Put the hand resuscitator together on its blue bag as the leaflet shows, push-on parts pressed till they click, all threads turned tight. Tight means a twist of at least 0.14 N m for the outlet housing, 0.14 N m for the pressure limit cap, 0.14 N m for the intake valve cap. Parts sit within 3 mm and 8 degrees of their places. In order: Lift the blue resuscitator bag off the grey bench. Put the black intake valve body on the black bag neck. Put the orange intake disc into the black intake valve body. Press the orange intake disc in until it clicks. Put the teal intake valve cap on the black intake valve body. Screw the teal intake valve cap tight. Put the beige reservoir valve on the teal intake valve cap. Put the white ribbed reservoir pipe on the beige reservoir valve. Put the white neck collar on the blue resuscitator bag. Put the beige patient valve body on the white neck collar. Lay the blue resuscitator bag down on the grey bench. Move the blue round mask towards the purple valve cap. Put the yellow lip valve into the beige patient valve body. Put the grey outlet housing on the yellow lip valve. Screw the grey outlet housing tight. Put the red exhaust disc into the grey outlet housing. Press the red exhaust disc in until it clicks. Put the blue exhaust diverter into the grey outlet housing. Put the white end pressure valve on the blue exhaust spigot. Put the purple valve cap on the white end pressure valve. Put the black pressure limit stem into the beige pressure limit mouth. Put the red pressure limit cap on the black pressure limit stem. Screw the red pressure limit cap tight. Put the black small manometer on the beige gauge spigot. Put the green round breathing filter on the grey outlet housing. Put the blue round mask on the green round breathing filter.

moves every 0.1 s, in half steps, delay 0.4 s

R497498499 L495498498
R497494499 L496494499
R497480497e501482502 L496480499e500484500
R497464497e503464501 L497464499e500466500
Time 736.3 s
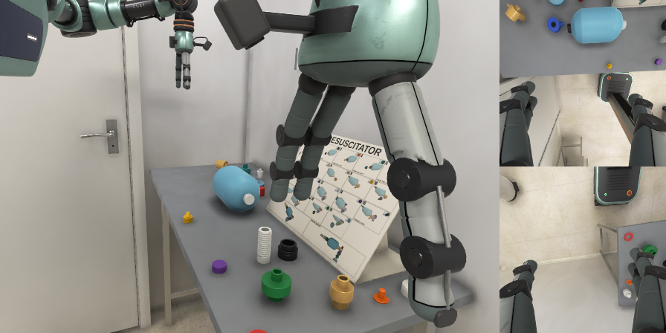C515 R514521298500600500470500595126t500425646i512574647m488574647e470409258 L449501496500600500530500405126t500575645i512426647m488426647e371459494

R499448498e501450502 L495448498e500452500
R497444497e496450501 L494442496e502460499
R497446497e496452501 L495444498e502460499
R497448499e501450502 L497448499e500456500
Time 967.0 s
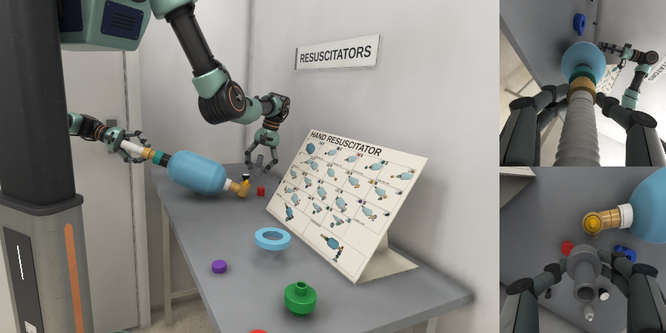C515 R509572523477597504404476513039t500472645i512527646m488529646e482512452 L408561518593532481535407513032t500524645i512475646m488476645e321512464

R477490489517446505500
R485492493510466503500
R492496496504486501500
hold
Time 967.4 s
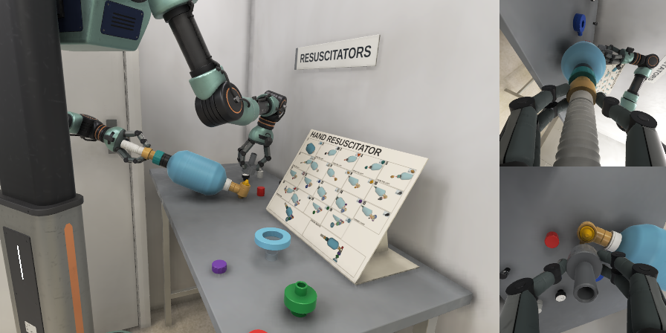C515 R502570520471596504413475457039t500472645i512527646m488529646e480513449 L408561519593532481535407513032t500524645i512475646m488476645e321512464

hold
hold
R504508488498500501500
R512520479496498499500
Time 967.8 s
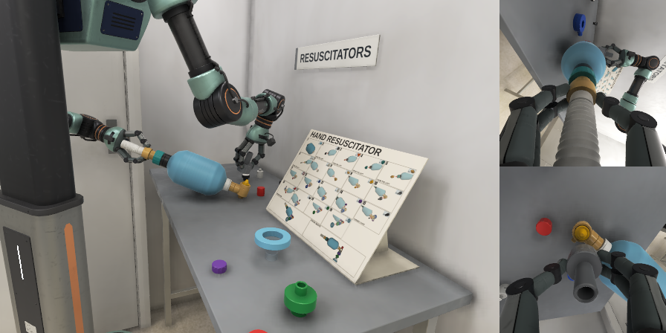C515 R499568519468595504428478434039t500472645i512527646m488529646e480513447 L408561519593532481535407513032t500524645i512475646m488476645e321512464

R515530471496498499500
R514532474496498499500
R509526478
R505518485497500499500
hold
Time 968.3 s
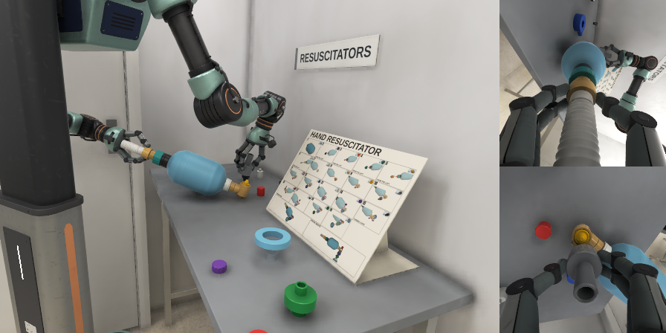C515 R500571517467595502429477434039t500472645i512527646m488529646e480513446 L408561519593532481535407513032t500524645i512475646m488476645e321512464

hold
R497498499
hold
hold
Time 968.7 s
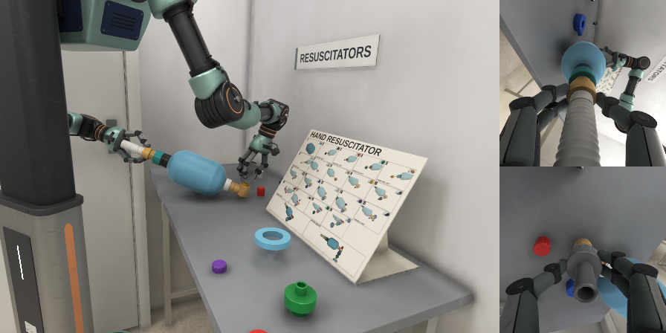C515 R503576513467595500429475434039t500472645i512527646m488529646e481513445 L408561519593532481535407513032t500524645i512475646m488476645e321512464

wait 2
R497500499
R496504499
R496506499500498500500t500522493i500481494
R495506498
R495506498
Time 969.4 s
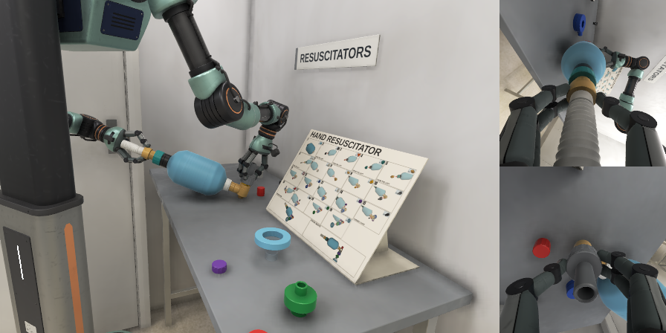C515 R503577513468595499429475434039t500472645i512527646m488529646e481513445 L408561519593532481535407513032t500524645i512475646m488476645e321512464

R495508498
R496508499
R496508499
R496506499
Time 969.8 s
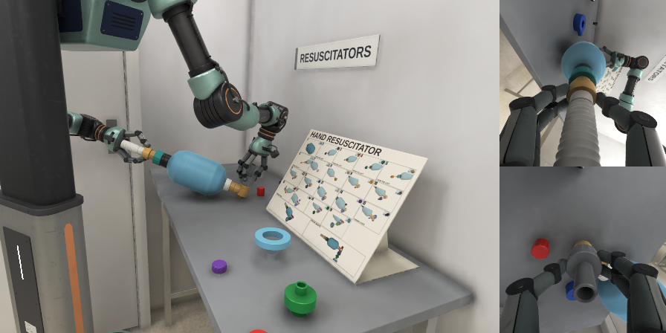C515 R502578513468595499430475434039t500472645i512527646m488528646e480513446 L408561519593532481535407513032t500524645i512475646m488476645e321512464

R497498499
hold
hold
hold
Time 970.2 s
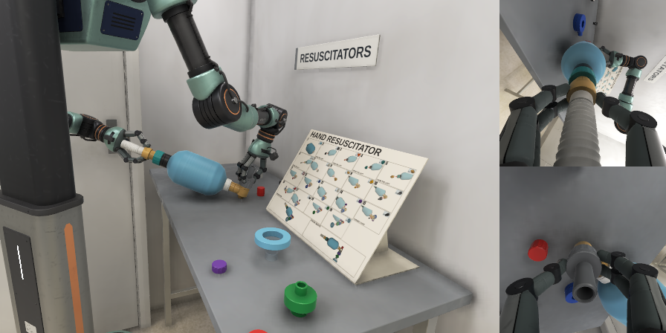C515 R502580513468595499430475433039t500472645i512527646m488528646e479514446 L408561518593532481535407513032t500525645i512475646m488476645e321512464

hold
hold
R497500499485546499500
R497502499470592500500
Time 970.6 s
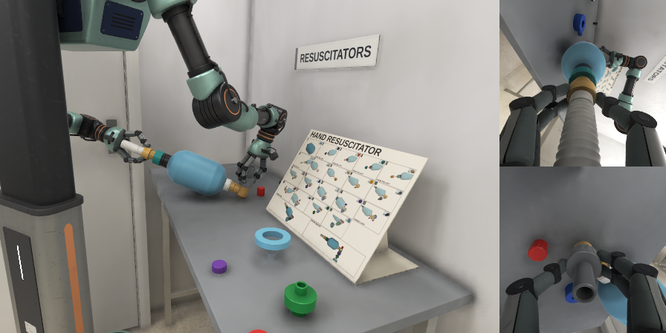C515 R501580513468595499430475433039t500472645i512527646m488528646e479514446 L408561519593532481535407513032t500525645i512475646m488476645e321512464

R497502497462614501500
R497502497461618503500
R497502497461618503500
R497502497460618501500
R497502497460618501500
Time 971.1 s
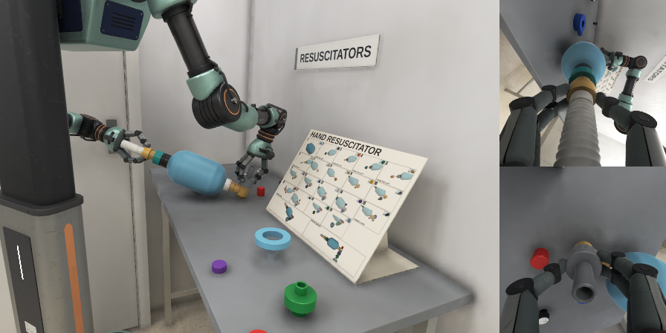C515 R501580513468595499413470460039t500472645i512527646m488528646e479514446 L408561518593532481535407513032t500525645i512475646m488476645e321512464

R497502497460618501500
R497502497463616503500
R497502497463616503500
R497502499463616503500
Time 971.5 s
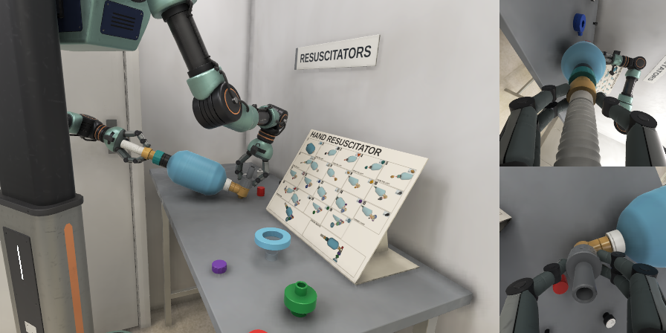C515 R501580512467594501415470543039t500472645i512527646m488528646e480514445 L408561518593532481535407513032t500525645i512475646m488476645e321512464

R497502499461616503500
R497502499461614503500
R497502499460616501500
R497502499460618501500
